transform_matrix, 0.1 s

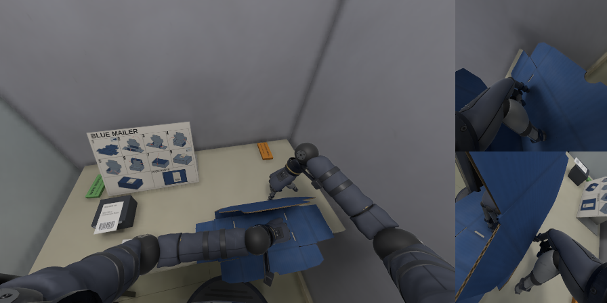R 476 -204 87, 3 -30 -95, -25 92 -30, 72, tips 15 -12 123, 16 105 124, 6 44 75, -10 40 66, -22 39 60. L 343 -162 14, 36 6 -93, -20 98 -1, 66, tips 14 10 122, 14 -98 126, 6 -44 75, -10 -40 66, -21 -39 60. Base. Camera 127 5 703, 69 4 -73, 5 -100 0
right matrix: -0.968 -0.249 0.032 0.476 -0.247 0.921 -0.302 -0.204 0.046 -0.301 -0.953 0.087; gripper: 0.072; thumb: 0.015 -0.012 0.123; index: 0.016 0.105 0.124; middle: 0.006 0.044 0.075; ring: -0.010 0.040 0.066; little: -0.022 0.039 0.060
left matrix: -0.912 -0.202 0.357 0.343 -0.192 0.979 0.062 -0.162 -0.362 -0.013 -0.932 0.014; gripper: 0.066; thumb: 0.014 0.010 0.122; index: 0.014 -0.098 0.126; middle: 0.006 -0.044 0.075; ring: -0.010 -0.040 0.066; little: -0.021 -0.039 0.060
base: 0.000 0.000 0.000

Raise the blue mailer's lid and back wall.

right matrix: -0.955 -0.297 0.019 0.458 -0.289 0.911 -0.294 -0.210 0.070 -0.286 -0.956 0.083; gripper: 0.071; index: 0.022 0.106 0.124; little: -0.021 0.039 0.060
left matrix: -0.853 -0.201 0.481 0.348 -0.174 0.980 0.100 -0.158 -0.491 0.001 -0.871 0.005; gripper: 0.050; thumb: 0.013 0.007 0.123; index: 0.015 -0.094 0.127; little: -0.022 -0.039 0.060
